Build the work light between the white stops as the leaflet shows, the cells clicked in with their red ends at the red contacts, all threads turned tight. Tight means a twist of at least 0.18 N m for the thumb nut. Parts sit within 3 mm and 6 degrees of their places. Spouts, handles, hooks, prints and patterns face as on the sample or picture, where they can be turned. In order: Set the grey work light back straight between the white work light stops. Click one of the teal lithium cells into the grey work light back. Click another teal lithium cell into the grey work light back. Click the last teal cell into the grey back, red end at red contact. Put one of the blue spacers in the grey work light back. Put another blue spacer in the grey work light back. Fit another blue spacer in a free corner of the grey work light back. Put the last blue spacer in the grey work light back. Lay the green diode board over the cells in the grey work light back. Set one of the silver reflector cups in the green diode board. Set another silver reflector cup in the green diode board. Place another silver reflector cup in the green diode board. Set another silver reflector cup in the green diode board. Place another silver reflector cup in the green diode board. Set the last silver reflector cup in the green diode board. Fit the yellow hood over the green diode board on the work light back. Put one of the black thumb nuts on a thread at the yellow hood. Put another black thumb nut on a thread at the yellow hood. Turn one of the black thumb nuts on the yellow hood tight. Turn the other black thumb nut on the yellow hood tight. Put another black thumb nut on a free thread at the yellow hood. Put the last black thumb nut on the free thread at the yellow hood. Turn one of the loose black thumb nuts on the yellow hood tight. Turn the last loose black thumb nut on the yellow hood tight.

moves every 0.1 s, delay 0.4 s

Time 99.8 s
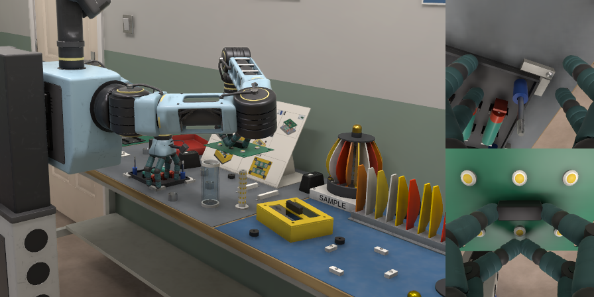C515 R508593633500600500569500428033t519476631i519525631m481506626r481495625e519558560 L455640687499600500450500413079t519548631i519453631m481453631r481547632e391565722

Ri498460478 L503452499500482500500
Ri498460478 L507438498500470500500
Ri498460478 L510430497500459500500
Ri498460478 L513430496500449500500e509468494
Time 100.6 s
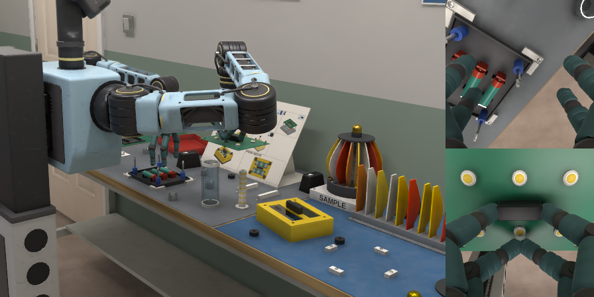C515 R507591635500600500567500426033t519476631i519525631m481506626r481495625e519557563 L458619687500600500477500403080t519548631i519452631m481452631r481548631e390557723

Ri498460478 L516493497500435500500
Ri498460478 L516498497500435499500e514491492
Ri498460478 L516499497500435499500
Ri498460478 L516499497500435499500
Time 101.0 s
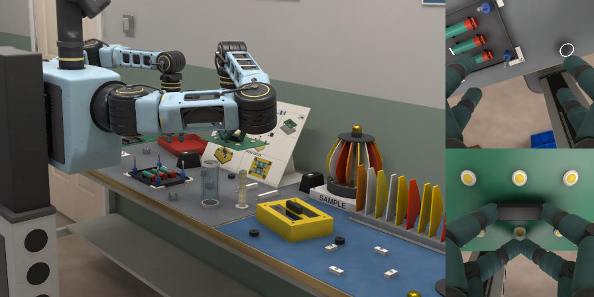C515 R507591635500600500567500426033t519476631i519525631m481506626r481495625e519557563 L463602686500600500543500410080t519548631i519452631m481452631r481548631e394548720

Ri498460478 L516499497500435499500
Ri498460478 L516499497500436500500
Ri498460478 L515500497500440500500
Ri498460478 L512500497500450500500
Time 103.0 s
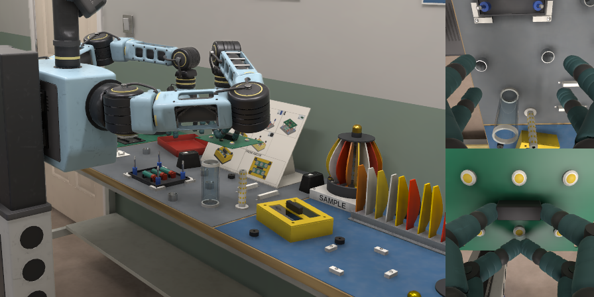C515 R501591641499600500567501426033t519475631i519524630m481506626r481495625e513557570 L472601690500600500578500563080t519548631i519452631m481452631r481548631e400543720

Rt500524492i499463481r500516490 B499567497
Ri499463481 B499566497
Ri499463481m500484491 B499564497
Ri499463481 B499561498
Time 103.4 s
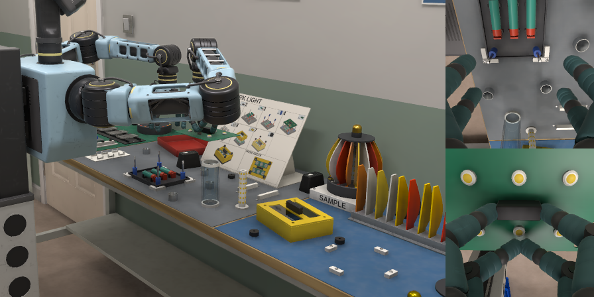C515 R485591659500600500567500425033t519475631i519524630m481506626r481495626e497557586 L456601708500600500578500562080t519548631i519452631m481452631r481548631e385543738

Ri499463481 B500556498
Ri499463481 B500549498
Ri499463481 B500541498
Ri499463481 B499532499
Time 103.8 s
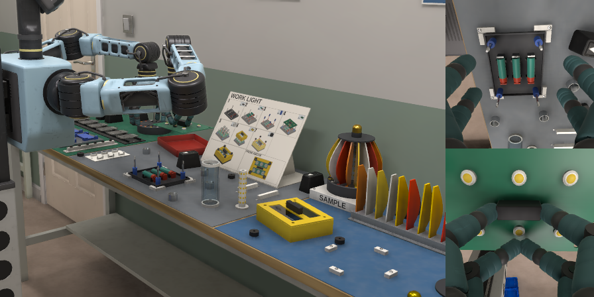C515 R466591680500600500566500425033t519475631i519524630m481506626r481495626e477557607 L437601729500600500579500561080t519548631i519452631m481452631r481548631e367543760

Ri499464481 B499522499
Ri499464481 B500512499
Ri499464481m500485491
Ri499464482
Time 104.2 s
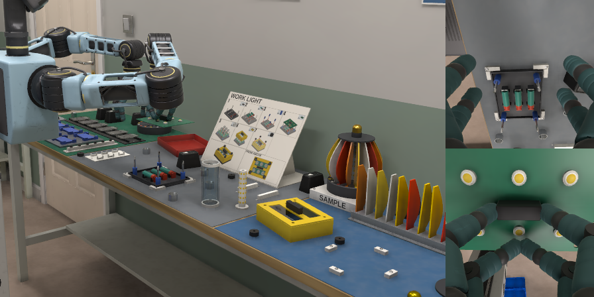C515 R452591696500600500565500424033t519475631i519524630m481506626r481495626e462557623 L423601746500600499579500561080t519548631i519452631m481452631r481548631e353543776

Ri499464482
Ri499464482
Ri499464482
Ri499464482r500515491
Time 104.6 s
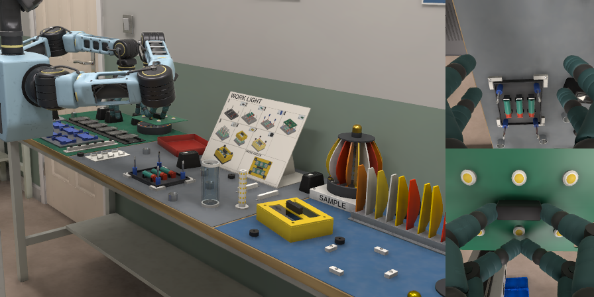C515 R447591701500600500565500424033t519475631i519524630m481506626r481495626e458557627 L419601750500600500579500561080t519548631i519452631m481452631r481548631e349543781

hold
hold
R498510502
R497522505
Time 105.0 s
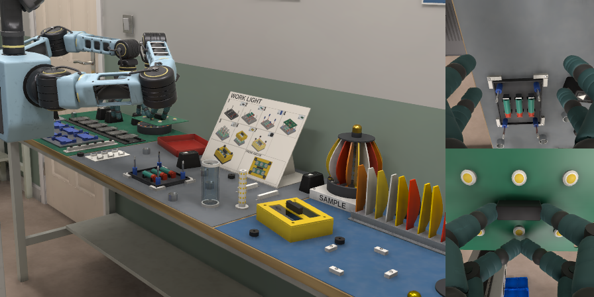C515 R448591700500600500565500424033t519475631i519524630m481506626r481495626e458557627 L419601750500600500579500561080t519548631i519452631m481452631r481548631e349543781

R495539509
R495551511
R494559513
R494560513
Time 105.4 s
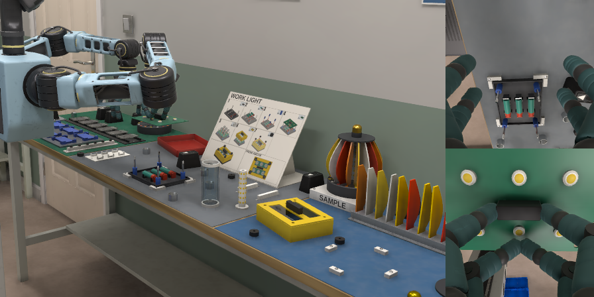C515 R448592700500600500565500424033t519475631i519524630m481506626r481495626e458557627 L419601750500600500579500561080t519548631i519452631m481452631r481548631e349543781

R494552511
R495540508
R496524505
hold
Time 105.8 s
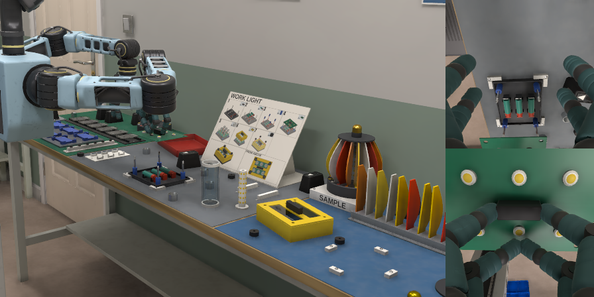C515 R447607704500600499565500424033t519475631i519524630m481506626r481495626e459563629 L419601750500600500579500561080t519548631i519452631m481452631r481548631e349543781

hold
hold
hold
hold
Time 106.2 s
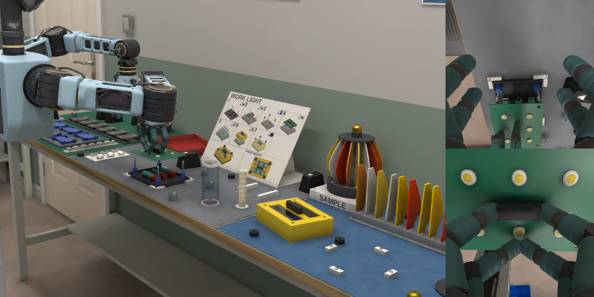C515 R446621707500600500565500424033t519475631i519524630m481506626r481495626e458569632 L419601750500600500579500561080t519548631i519452631m481452631r481548631e349543781

R501500500501499500500
R503502500501498501500
R503504500
R502505500501499501500
R500506500
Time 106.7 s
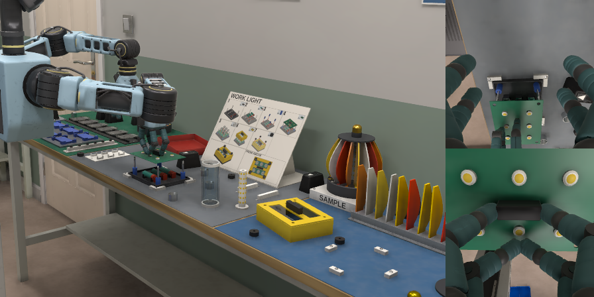C515 R445623707500600500565500424033t519475631i519524630m481506626r481495626e458569632 L419601750500600500579500561080t519548631i519452631m481452631r481548631e349543781

R499506500
R499506500
R499506500
R499506500
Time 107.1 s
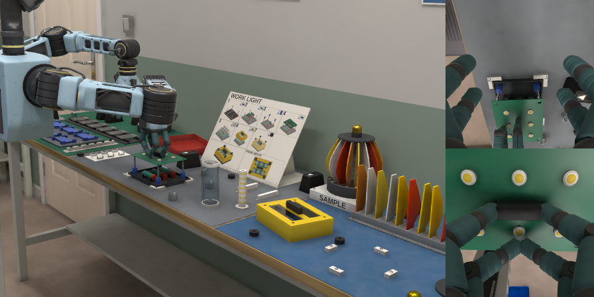C515 R447624707498600501567502425033t519475631i519524630m481506626r481495626e458570631 L419601750500600500579500561080t519548631i519452631m481452631r481548631e349543781

R499507500
R499507500
R499507499
R499506499
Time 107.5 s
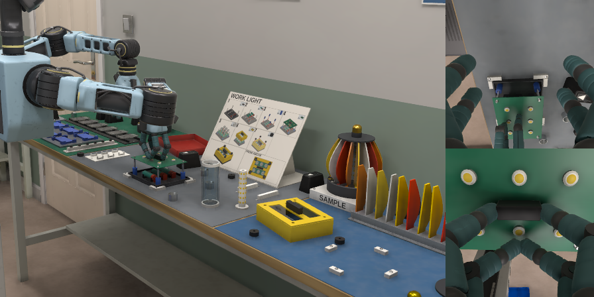C515 R447627707498600501567502425033t519475631i519524630m481506626r481495626e458571631 L419601750500600500579500561080t519548631i519452631m481452631r481548631e349543781

R499507499
R499508500
R499508500t499526491i500467484
R499507500
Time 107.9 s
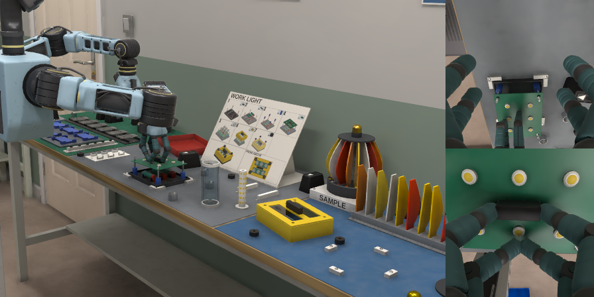C515 R447629707499600501567502425033t519474631i519523630m481506626r481495626e458572631 L419601750500600500579500561080t519548631i519452631m481452631r481548631e349543781

R499506500
R499506500
R499506500
R499505500
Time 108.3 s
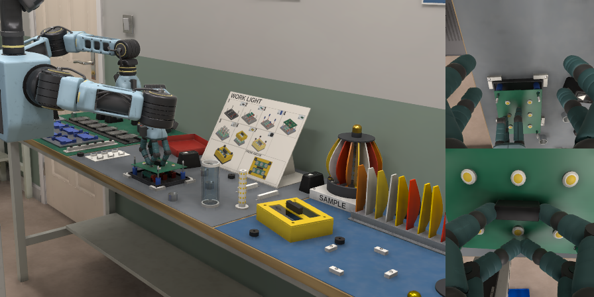C515 R447632707498600501567502425033t519474632i519523630m481506626r481495626e458573631 L419601750500600500579500561080t519548631i519452631m481452631r481548631e349543781

hold
hold
Rt500524491i500467485m500486492r500514492
hold
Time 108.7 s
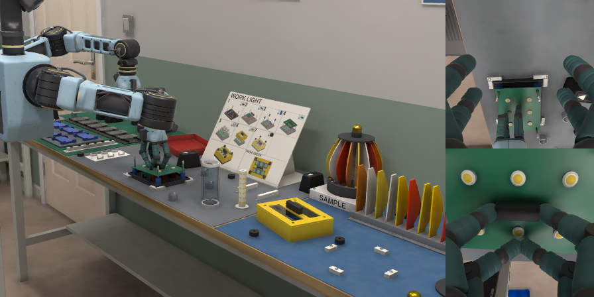C515 R447634707498600501566502425033t519474632i519523630m481506626r481495626e458574631 L419601750500600500579500561080t519548631i519452631m481452631r481548631e349543781

hold
hold
R499500500t500518494i500473489m500489494r500511494
Rt500506498i500490497m500496498r500504498
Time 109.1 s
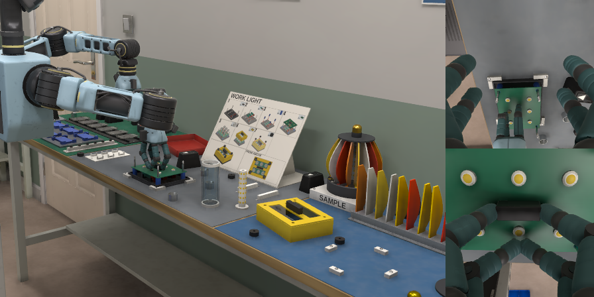C515 R447635707498600501566502425033t519475631i519524630m481506626r481495626e458574631 L419601750500600500579500561080t519548631i519452631m481452631r481548631e349543781

Rt500499500i500501500m500501500r500499500
Rt500497500i500503500m500503500r500497500
Rt500495500i500505500m500505500r500495500
R499498500t500493500i500508500m500516503r500483503
R499492500499500499500t500496500i500506500m500518504r500481504
R500484500498500499500t500501500i500500501m500515504r500483504
R506475502m500510502
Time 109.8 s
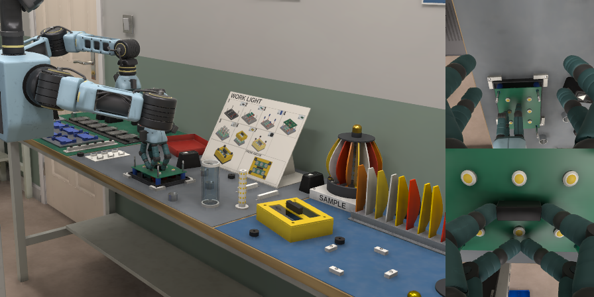C515 R447635707498600501566502425038t519473631i519526631m481508626r481493626e458574631 L419601750500600500579500561080t519548631i519452631m481452631r481548631e349543781

R516468506499500499500r500494501
R533469513i500499500e502485513
R550474518e502485519
R562483523
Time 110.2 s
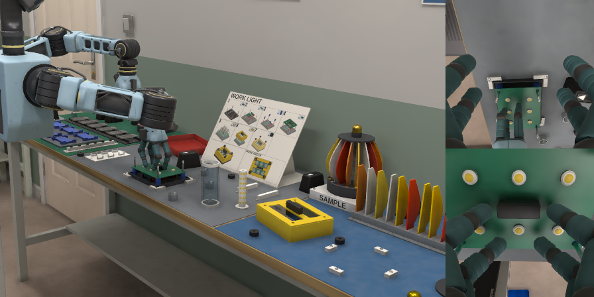C515 R447633707499600500567501425048t519468631i519532631m481524630r481476630e458574631 L419601750500600500579500561080t519548631i519452631m481452631r481548631e349543781

R567493524
R564507523
R557521520
R540529513501499498500
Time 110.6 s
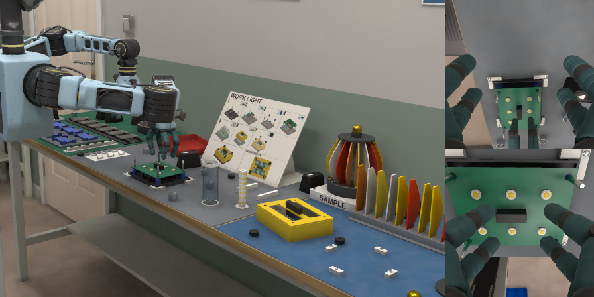C515 R456623711499600499567500425044t519470631i519530631m481529631r481471631e458569635 L419601750500600500579500561080t519548631i519452631m481452631r481548631e349543781

R524531507
R510522503
R503513500
R500505500
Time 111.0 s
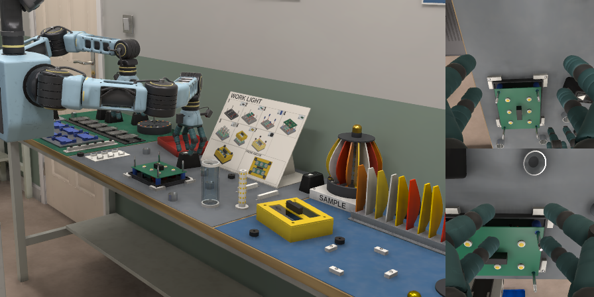C515 R477624719498600499567501425044t519470631i519530631m481529631r481471631e457568645 L419601750500600500579500561080t519548631i519452631m481452631r481548631e349543781

hold
hold
hold
R499502498t500503500i500495499m500496500r500504500
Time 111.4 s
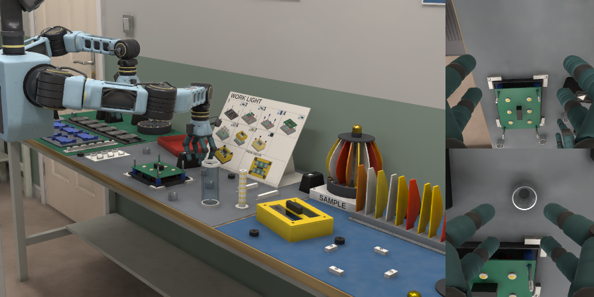C515 R483632721499600500567500426044t519470631i519530631m481529631r481471631e456571649 L419601750500600500579500561080t519548631i519452631m481452631r481548631e349543781

R500504496t500513497i500480495m500481496r500519496
R500505495500501499500t500504499i500494499m500495499r500505499
R500505496t500515496i500479493m500479493r500521493
R500508498t500497501i500507502m500506502r500494502
R500512499t500496502
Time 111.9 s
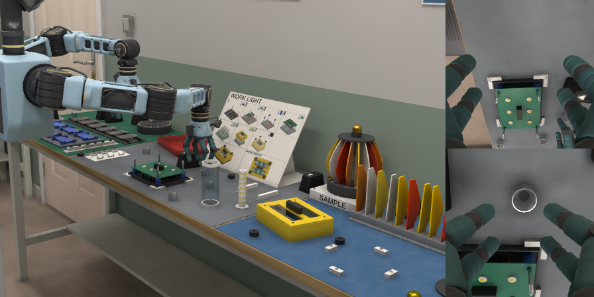C515 R483633721500600500567500426043t519470631i519529631m481529631r481471631e456572649 L419601750500600500579500561080t519548631i519452631m481452631r481548631e349543781

R499517499
R499519499
R499516499
R499512500500500500500
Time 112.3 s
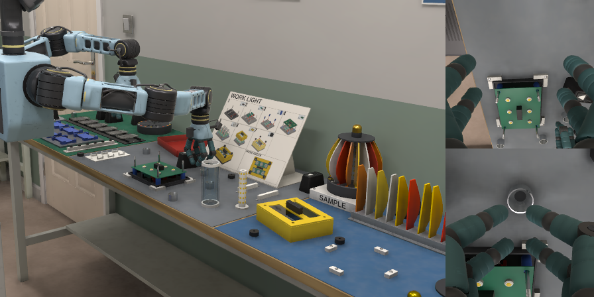C515 R483635720501600500567500425015t519482629i519513627m481513627r481486627e456572648 L419601750500600500579500561080t519548631i519452631m481452631r481548631e349543781

R499507500m500501500
hold
hold
hold
